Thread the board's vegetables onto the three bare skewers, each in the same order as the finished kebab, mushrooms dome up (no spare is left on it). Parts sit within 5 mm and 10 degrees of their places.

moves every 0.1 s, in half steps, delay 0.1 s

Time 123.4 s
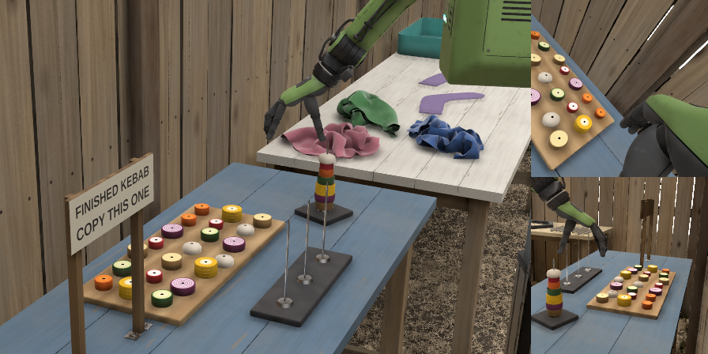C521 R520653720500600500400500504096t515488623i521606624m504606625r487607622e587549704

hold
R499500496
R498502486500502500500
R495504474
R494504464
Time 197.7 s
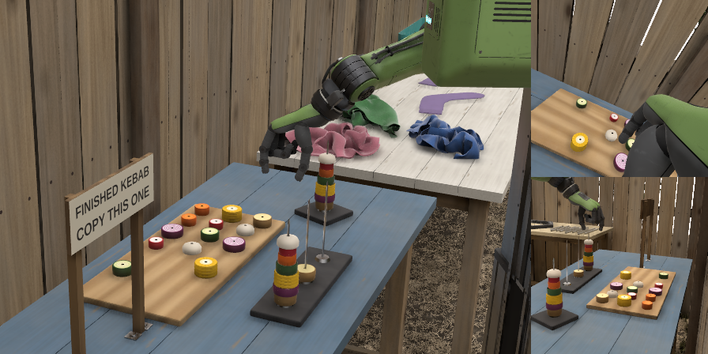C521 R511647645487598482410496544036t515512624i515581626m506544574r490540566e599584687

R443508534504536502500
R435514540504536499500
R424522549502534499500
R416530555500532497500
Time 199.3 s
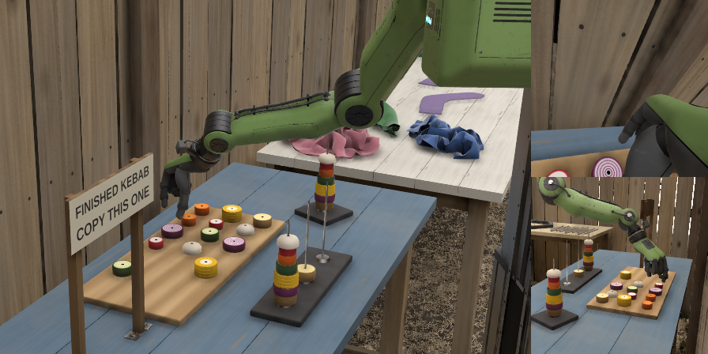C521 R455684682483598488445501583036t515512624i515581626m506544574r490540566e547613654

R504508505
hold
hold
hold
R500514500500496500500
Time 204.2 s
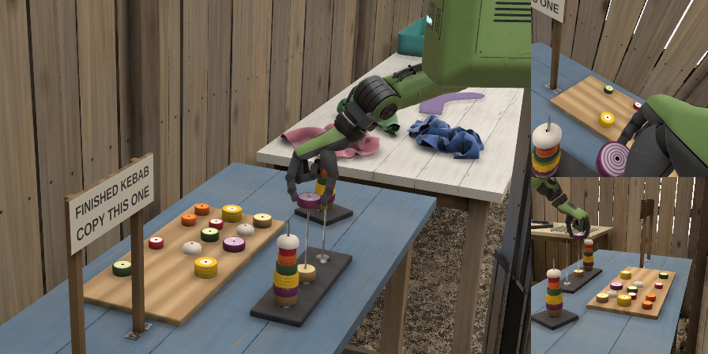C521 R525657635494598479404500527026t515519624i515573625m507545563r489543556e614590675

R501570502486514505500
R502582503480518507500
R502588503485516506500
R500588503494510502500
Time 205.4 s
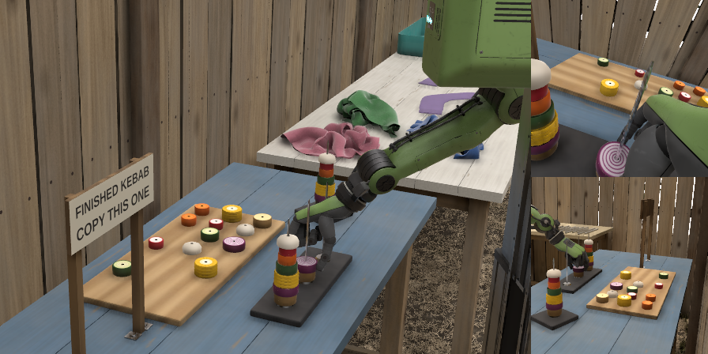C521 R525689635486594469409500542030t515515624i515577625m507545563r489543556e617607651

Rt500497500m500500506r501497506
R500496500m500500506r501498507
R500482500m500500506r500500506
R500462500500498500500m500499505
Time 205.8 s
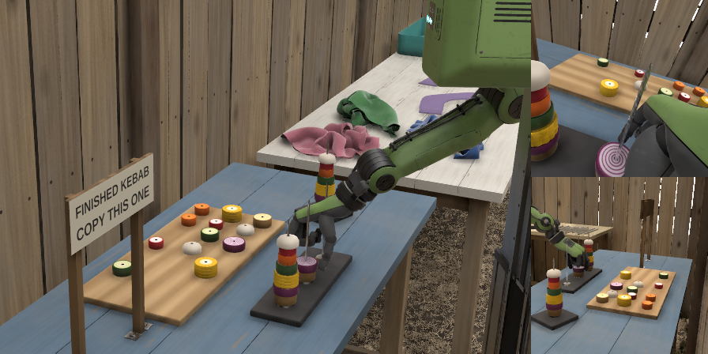C521 R525689635486594469409500542036t515512624i515581625m507544570r490540562e617607651

R500434500500494500500
R499410498503492498500t500502500i500498500r500500501
R498400497511486494500t500501500i500499500
R496398495518482494500
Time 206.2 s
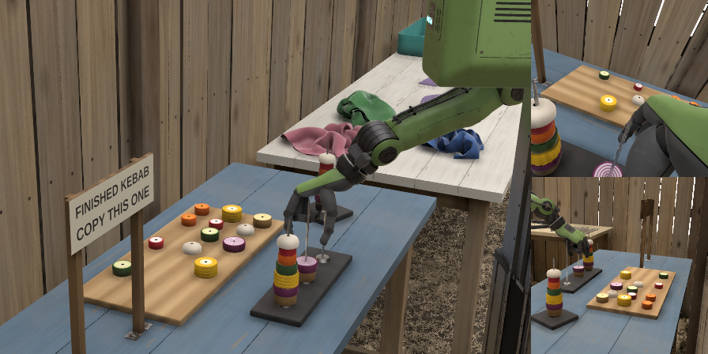C521 R525673635488595470407500537034t515512624i515580625m507543574r490540565e619601660

R495398496516484495500i500501500
R488404497512492496500
R473428500507506500500
R452458503504520505500
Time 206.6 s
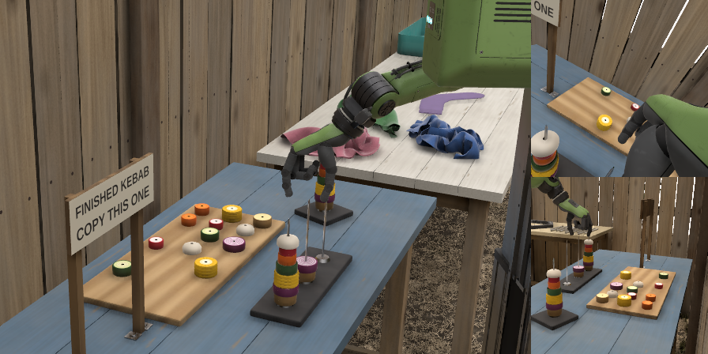C521 R523652635494598480404500529034t515513624i515581625m507543574r490540566e612590676

R431494504504526505500
R415520503503526500500
R407542502502520499500
R405556503499514498500
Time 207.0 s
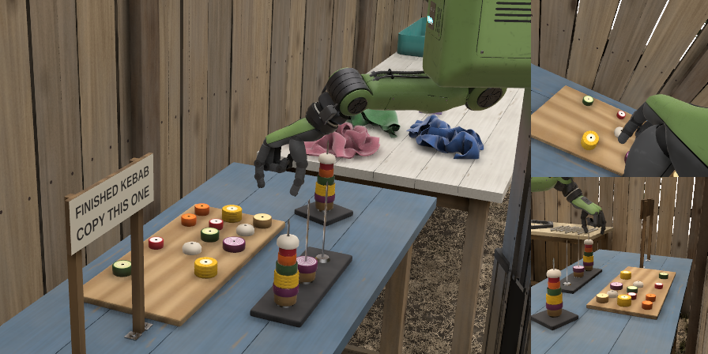C521 R508652636489598484411498546034t515513624i515581625m507543574r490540566e605605665

R410566507499508498500
R417570509499504498500
R424576509
R430578507498500501500
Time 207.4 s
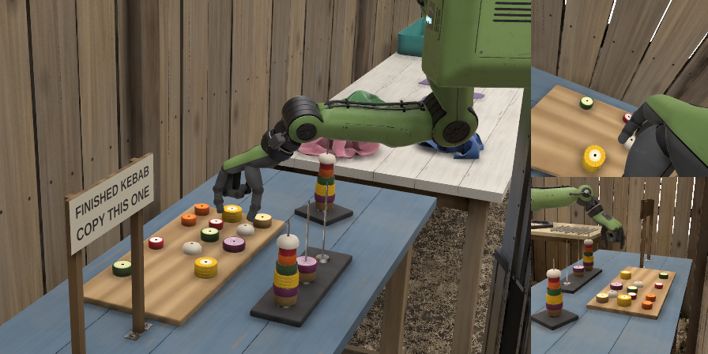C521 R489667636490598483414500551034t515513624i515581625m507543574r490540566e590619649

R443574507
R458564506500498500500
R478546507
R494528505501498502500
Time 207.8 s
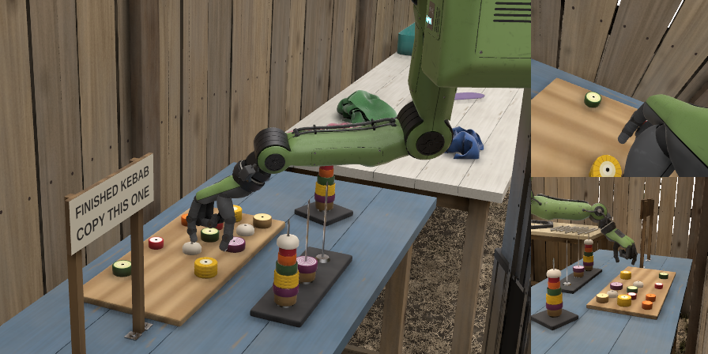C521 R477682637491598482413501550034t515513624i515581625m507543574r490540566e577623641

R500514503
hold
hold
R500502500500500500500
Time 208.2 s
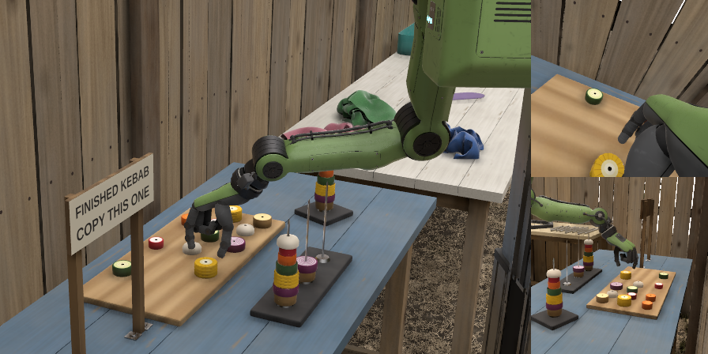C521 R477685637490598482413500549034t515513624i515581625m507543574r490540566e576623641

R501512502
R500524500500498500500
R500536500
R500540500500498500500t500504500i500496500
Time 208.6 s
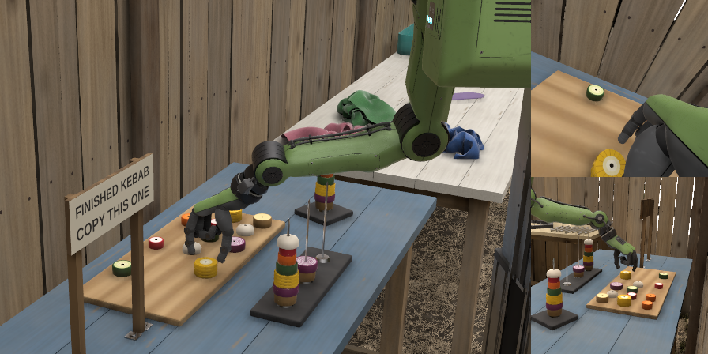C521 R477689637490598482412500548034t515513624i515581625m507543574r490540566e575623640

R500528500500498500500t500505500i500495500
R500516500i500495500
Rt500504500i500495500
Rt500504500i500495500
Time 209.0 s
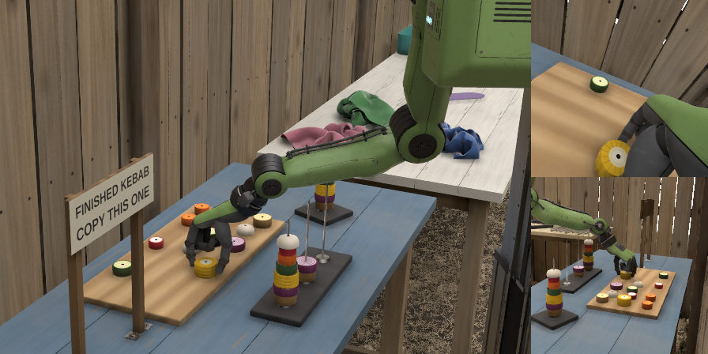C521 R477695637490598482412500547028t515517624i515576625m507543574r490540566e574624638

Rt500499500i500499500
Rt500504499i500496499
R500498500t500509499i501492499m500500497r500500497
R500484500i501492499
R503464500500502500500t500509499i501491499m500500497r500500497
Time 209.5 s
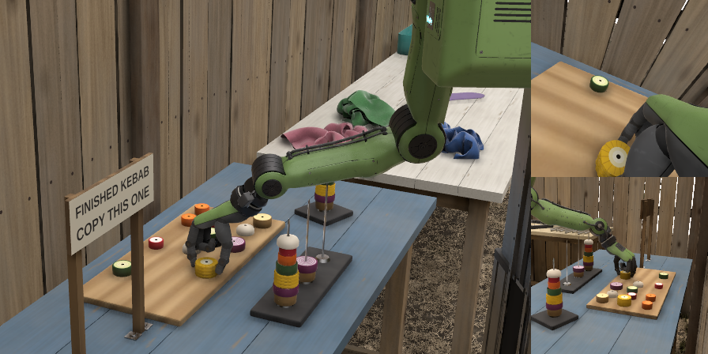C521 R477694637490598482412500547026t515518624i515574625m507543573r490540565e574624638

R514436499t500509498m500500497r500500497
R528414497501504502500i500491498m500500497
R546408496t500509499m500500497r500501497
R561410495503500500500
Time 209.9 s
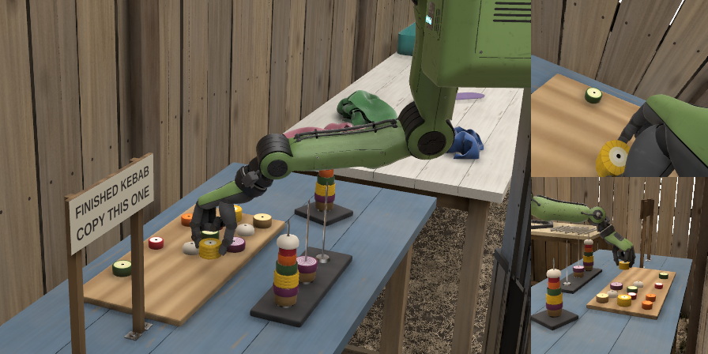C521 R480682637490598482413500549024t515519624i515573625m507543569r490540561e580623642

R572416494503498500500m500500497r500501497
R578424492501496502500
R584432493501494502500m500500497r500501498
R588436492501490502500
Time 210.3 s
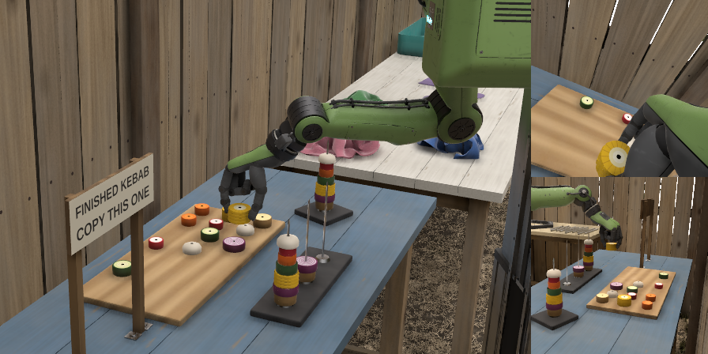C521 R495663637489598484412498548024t515519624i514573625m507543565r490542557e594617652

R594442493501484502500
R592450494497480500500m500501499r500501499
R580466493496478498500
R562482494496476495500
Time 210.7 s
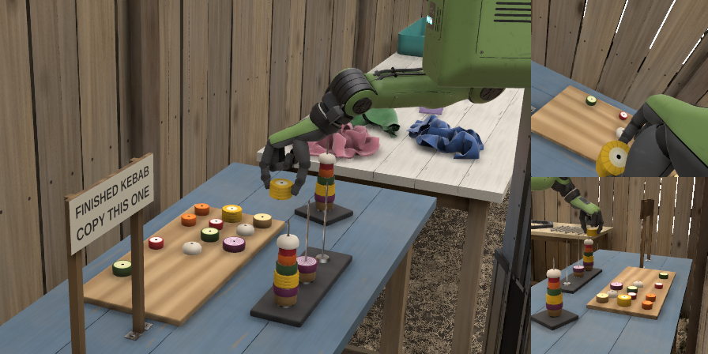C521 R514650636489598483408497539024t515519625i514573625m507544563r490543556e607599671

R542496496498476494500
R526506498498480497500
R514512499
R507514500500500500500
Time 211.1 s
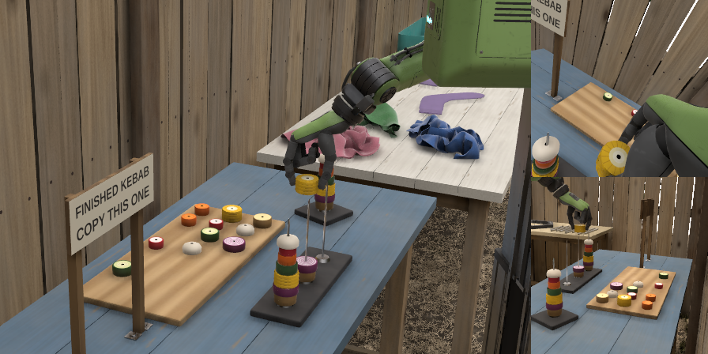C521 R524648635495598480403500523025t515519625i514573625m507544563r490543556e607583685

R503510498
hold
hold
R498500501
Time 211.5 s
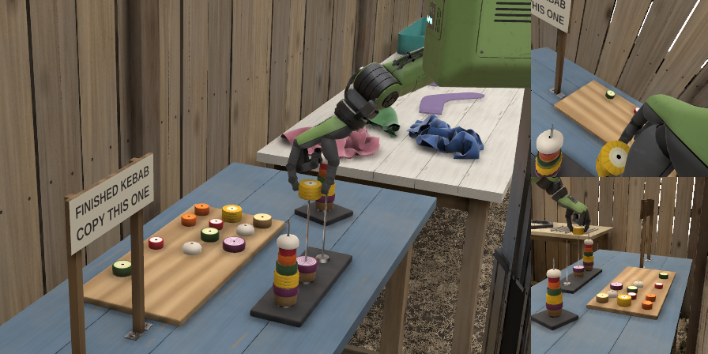C521 R525650634495598480403500523025t515519625i514573625m507544563r490543556e609584682

hold
hold
R500504500
R500508500500502500500
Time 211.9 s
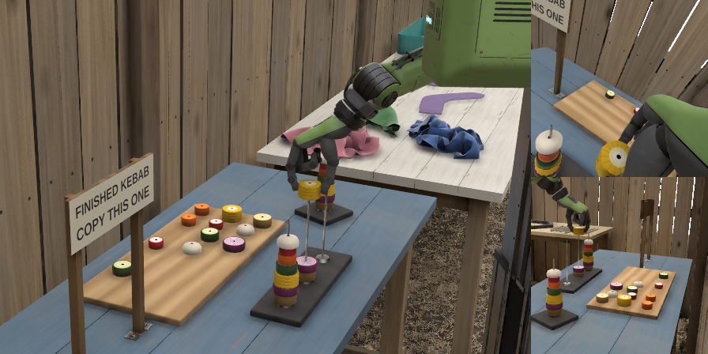C521 R525650635495598480403500523025t515519625i514573625m507544563r490543556e609584682

R500510500500504500500
R500512500
R500516500500504500500
R500526500500506500500
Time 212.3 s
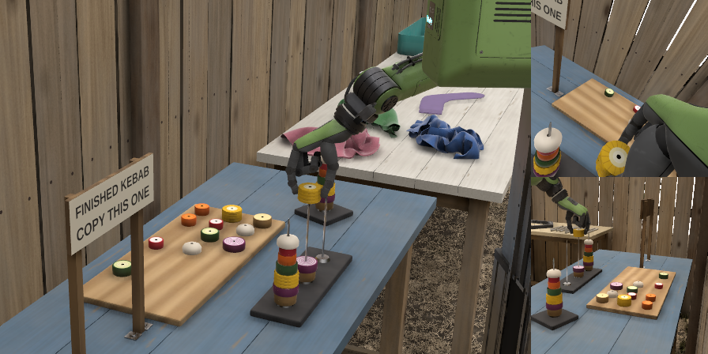C521 R525653635495598480403500524025t515519625i514573625m507544563r490543556e611587679

R500550500496508501500
R501572502490512503500
R501586502484516505500
R502590503480518507500
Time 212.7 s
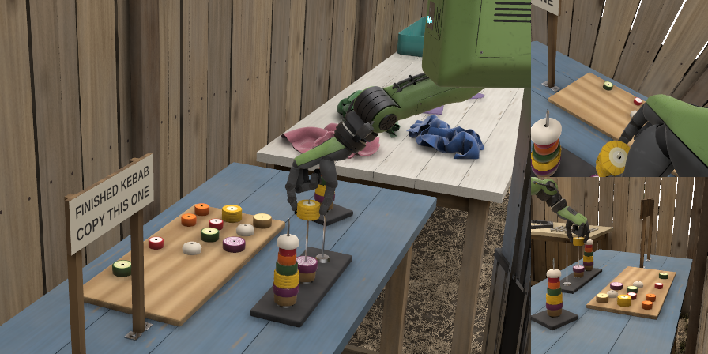C521 R525663635493597476405500531025t515519625i514573625m507544563r490543556e617595669

R500582503486514505500
R498568501497508502500t499507499i501494499
R498546501500504500500t500502500i501498500
R500526500t500499500i500501500
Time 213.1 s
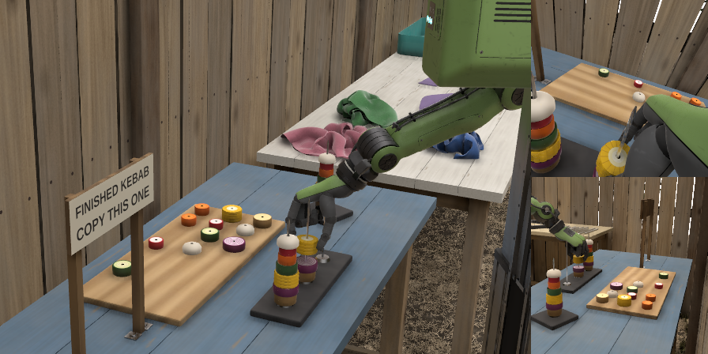C521 R525681635486594469408500540025t515519625i514573625m507544563r490543556e619603657

R500510500t501498500i500502500
Rt500497500i499503500
Rt500496500i500504500
R500500500t500496500i500505500m500499505r500498504
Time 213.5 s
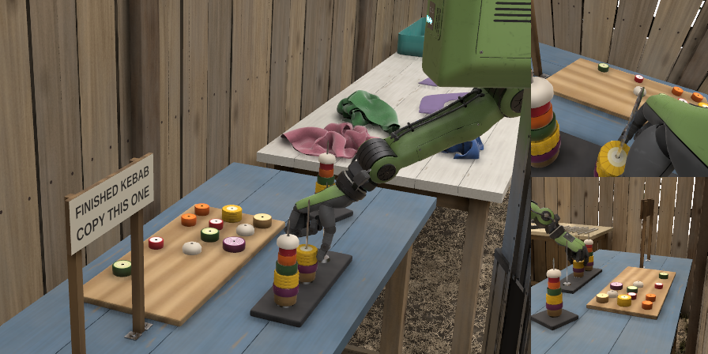C521 R525684635486594469409500541028t515517625i514575625m507544563r490543556e618605654

Rm500500506r500497506
R500498500m500501507r500497507
R500486500m500500506r500499506
R500468500500498500500m500499505
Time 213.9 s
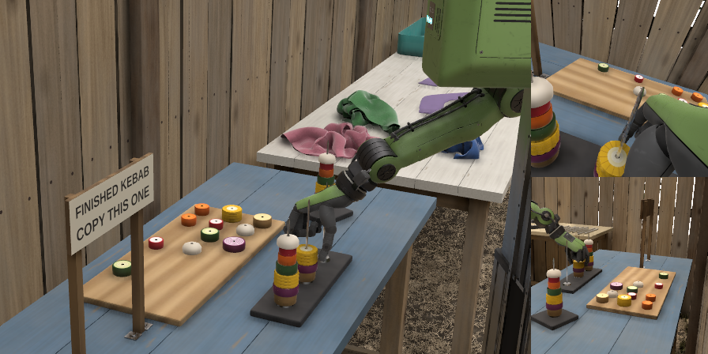C521 R525684635486594469409500541034t515513625i514580625m507544569r490540562e618605654

R500440500504494499500
R499416498508488497500t500503500i501497500r500500501
R498402497514484495500t500504500i501496500
R496400495520482493500t500502500i500498500
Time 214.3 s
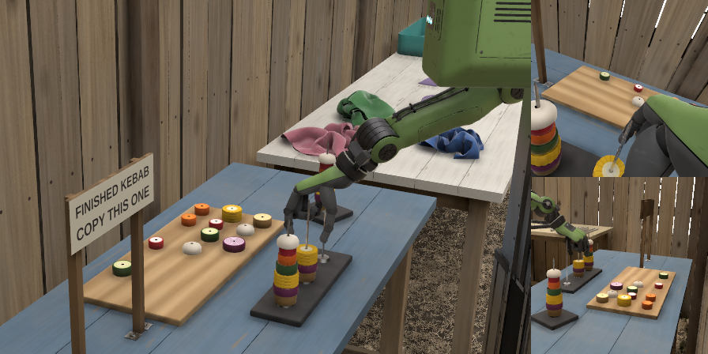C521 R525672635489595471407500536033t515513625i515580625m507543574r490540565e618599663

R485406496516494495500t500503500i500497500
R469412498507508500500t500501500i500501500
R443430500504522505500i500501500
R420450499505530506500t500499500
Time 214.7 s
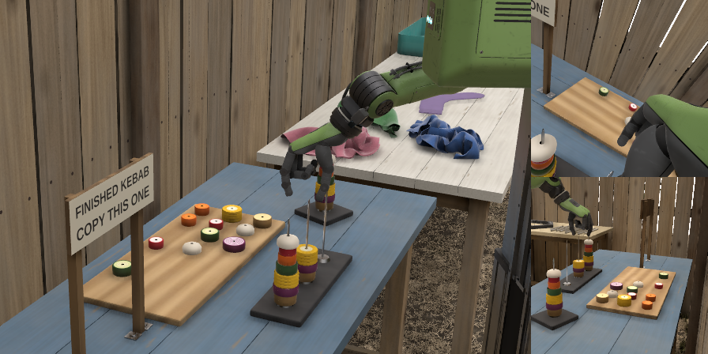C521 R522651635493598480405500532028t515517625i515576625m507543574r490540566e611592676

R403472497505530504500
R394488498503524500500
R390500499502516499500
R391508504500510497500
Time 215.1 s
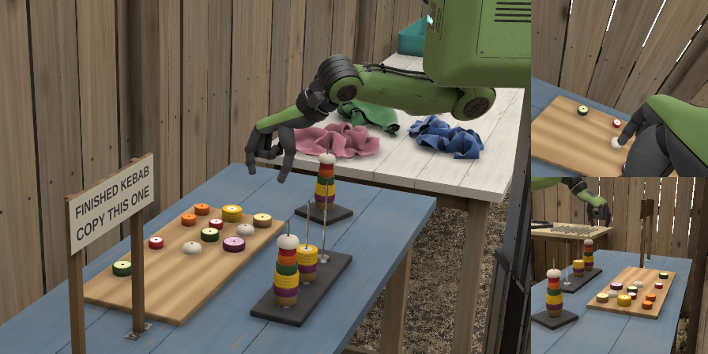C521 R502644635487598485414496551030t515516625i515578625m507543574r490540566e597612660

R394518504499506498500
R396524504
R398530503500500500500
R400534502500498500500
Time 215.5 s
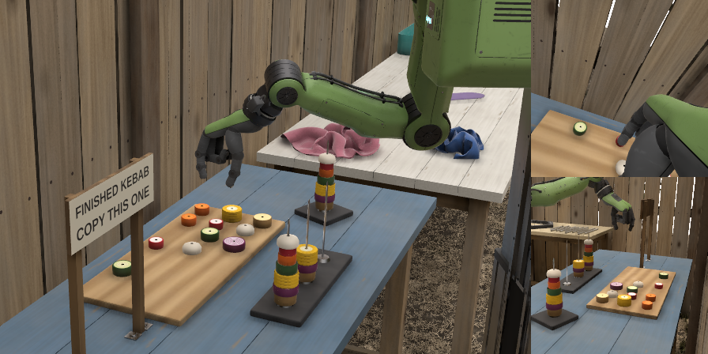C521 R479648635488598485417498555030t515516625i515578625m507543574r490540566e575621647

R401542504498498501500
R405550506498496501500
R410558506
R416564505498496501500
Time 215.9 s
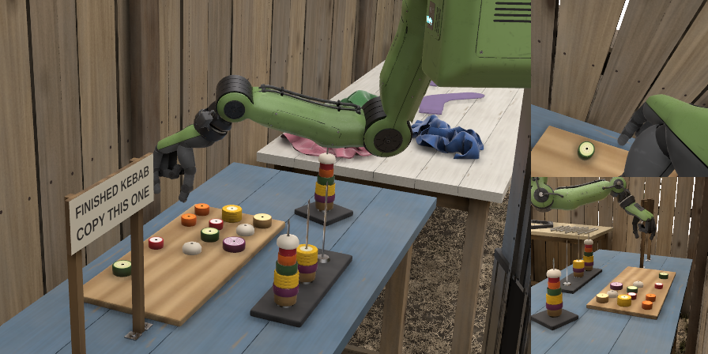C521 R457657635489598484415500553030t515516625i515578625m507543574r490540566e556622639

R425574506498496501500
R435582506498496501500
R453582507501496502500
R473576507501496502500
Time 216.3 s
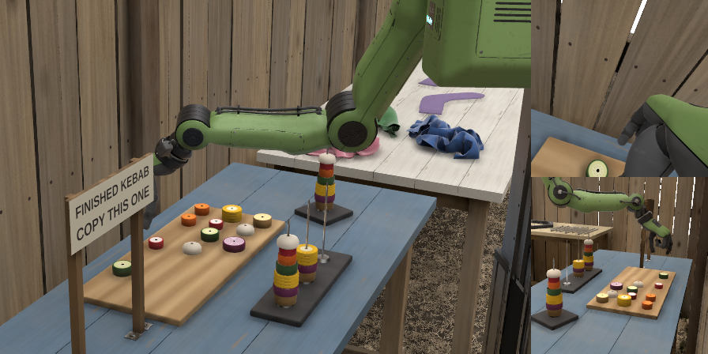C521 R440673635490598482414501551030t515516625i515578625m507543574r490540566e540617633

R489558506501496502500
R498536504
R501516504
R502506503
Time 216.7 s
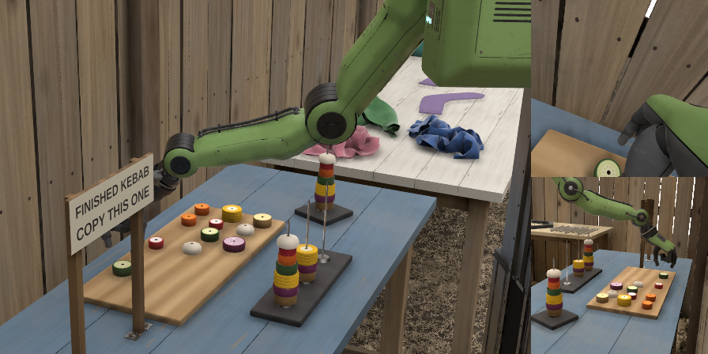C521 R436685635491598482412500548030t515516625i515578625m507543574r490540566e532614630

hold
hold
R501512502500500500500
R501528502
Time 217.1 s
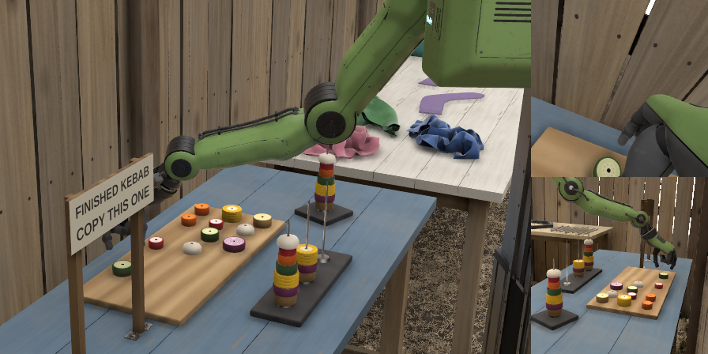C521 R436686635490598482412500548030t515516625i515578625m507543574r490540566e532614630

R500538500500498500500
R499538498t500505500i500496500
R500528500500498500500t500506500i500495500
R500516500
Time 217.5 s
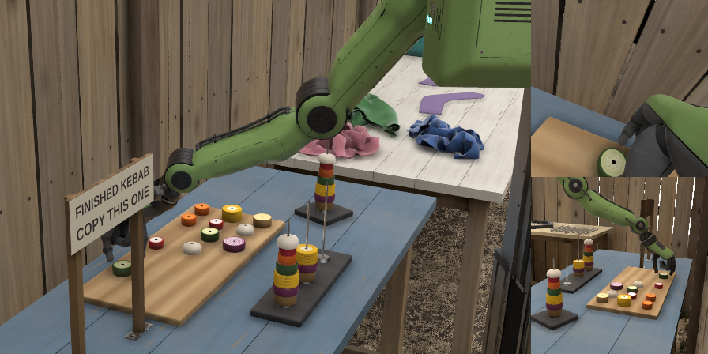C521 R436693635491598482412500547029t515517625i515577625m507543574r490540566e527611629

Rt500505500i500496500
Rt500505500i500496500
Rt500501499i500499500
Rt500505499i501495499m500500499r500500499
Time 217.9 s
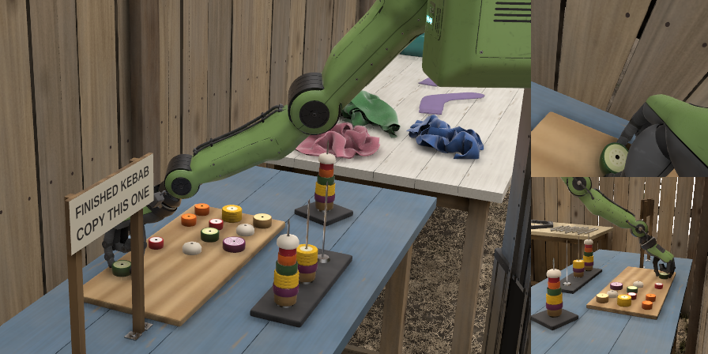C521 R436695635490598482411500546021t515522625i515573625m507543574r490540566e525609628

Rt500508498i501491498m500500497r500500497
R500486500
R503470500500502500500t501509499m500500497r500500497
R520458500m500500497r500500497
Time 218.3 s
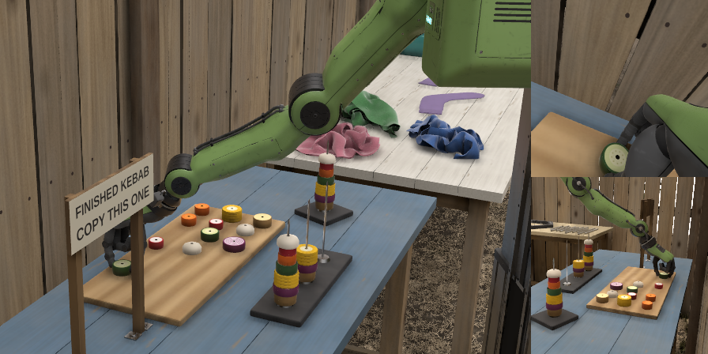C521 R436694635491598482412500547020t515523624i515571625m507543571r490540563e526610629

R537452500500502500500m500500497
R552450499500504500500t501508498m500500497r500501497
R566446499
R579446496501502502500m500500497r500501497
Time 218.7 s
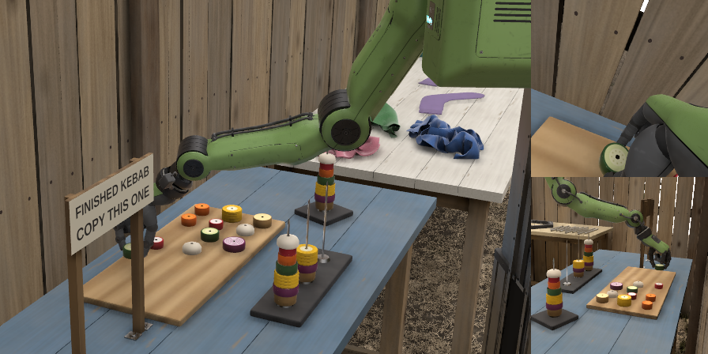C521 R443685636490598482413500549019t515523625i515571625m507543568r490540560e541618632

R588444495
R594446496
R596448496501500502500m500501498r500501499
R596450496
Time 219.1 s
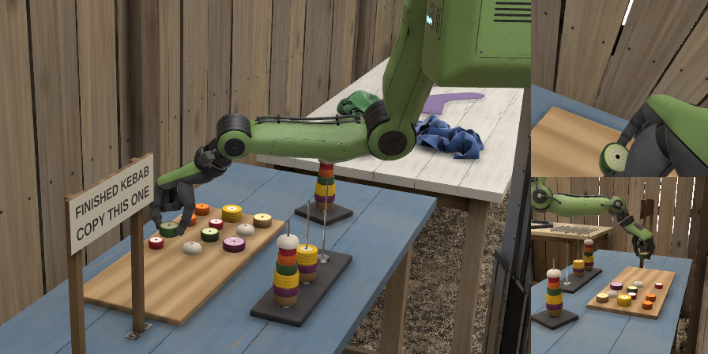C521 R462673636489598483413499550019t515523624i515571625m507543565r490541557e563623638

R595454494
R596456496502498499500
R599456496503496500500
R601458495501494502500
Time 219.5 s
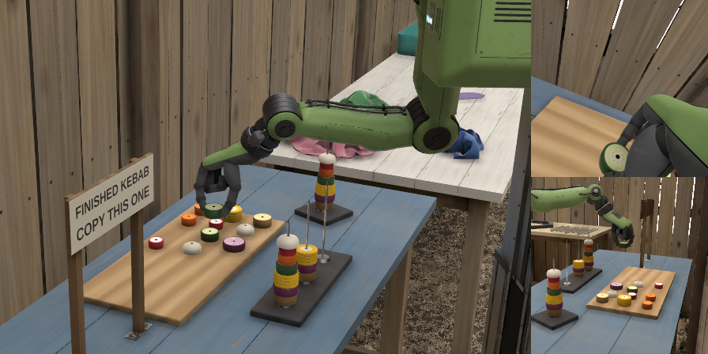C521 R483662635489598485413498550020t515523624i515571625m507544563r490542556e583621647

R601462495501492502500
R602464497498488501500
R602468497497486500500
R595474497495484496500
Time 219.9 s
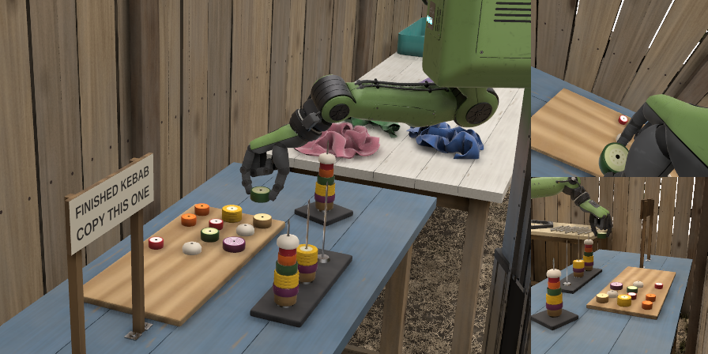C521 R506653635488598484410496544020t515523624i515571625m507544563r490542556e602609661

R576484499496480495500
R553494498498476497500
R533500498499476498500
R522506499499482498500
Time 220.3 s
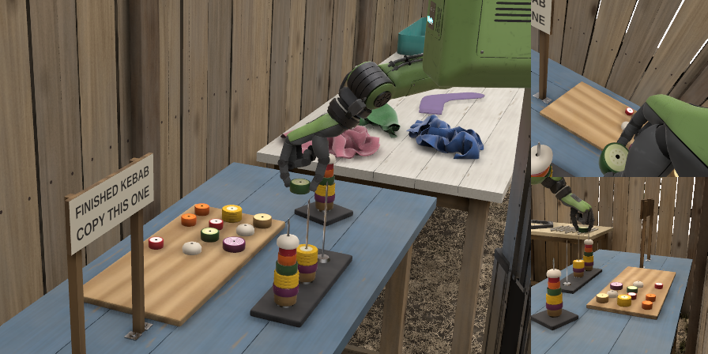C521 R522649635493598481405499530020t515523624i515571625m507544563r490542556e609589679

R513512500
R507512500
hold
hold
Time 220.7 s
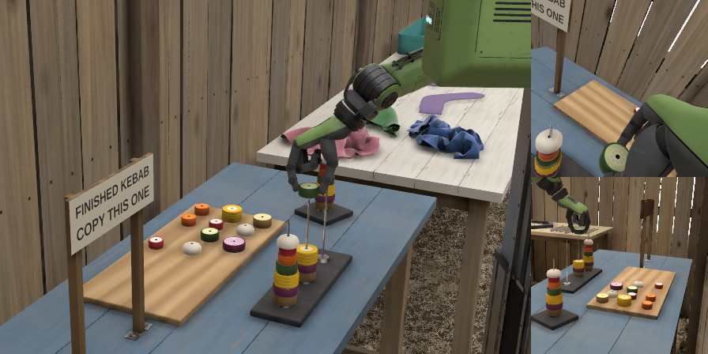C521 R525651635495598480403500522020t515523624i515571625m507544563r490542556e610585682

hold
hold
R500506500
R502510499
